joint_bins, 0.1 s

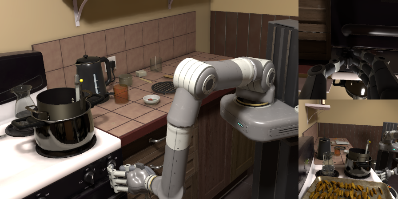R joints -31 71 -9 108 -114 85 64, 586 -78 823, 47 -87 -17, 88 48 0, 24, tips 0 -24 175, 30 23 178, 0 23 178, -30 23 177. Torso joints 784. Base. Camera 776 1063 1575, -26 -89 -37, -96 29 -5

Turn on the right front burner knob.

129 128 127 128 127 127 129 35 128 125 130 128 130 129 128 130 129 128 129 129 128 128 128 128
